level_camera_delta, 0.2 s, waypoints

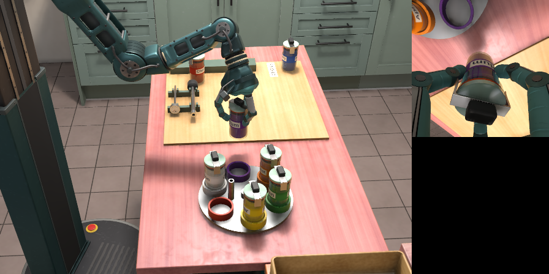R 78 824 1151, 0 100 1, -53 -1 85, 45, tips 0 -31 152, 27 16 152, -27 16 152. Base. Camera 962, -1 61 79, 100 2 0

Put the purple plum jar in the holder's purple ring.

R499500462500524500486t500525488i469482482m532481481 B500500500
